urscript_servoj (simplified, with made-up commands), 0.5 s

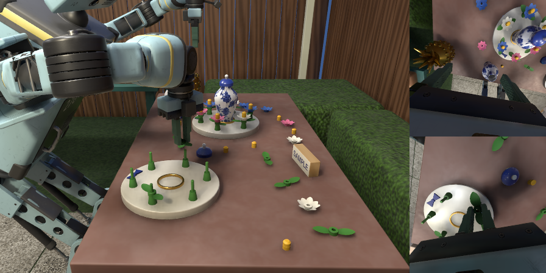R joints 144 47 -108 118 -79 81 -60, 458 -201 96, 0 1 -100, 78 63 1, 18. L joints 149 55 -86 101 110 -111 51, 481 304 274, 0 0 -100, 0 -100 0, 110. Torso joints 296. Base. Camera 526 -1016 461, -1 92 -40, 100 1 -1
right: servoj([2.5130, 0.8159, -1.8804, 2.0660, -1.3846, 1.4069, -1.0528])
right: rq_move(213)
left: servoj([2.6013, 0.9518, -1.4989, 1.7612, 1.9169, -1.9313, 0.8842])
left: rq_move(0)
set_torso([0.296])
set_base([0.000, 0.000, 0.0000])

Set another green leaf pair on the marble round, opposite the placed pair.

right: servoj([2.4974, 0.8345, -1.8878, 2.0414, -1.4049, 1.4100, -1.1101])
right: rq_move(222)
left: servoj([2.6010, 0.9510, -1.4993, 1.7604, 1.9166, -1.9317, 0.8841])
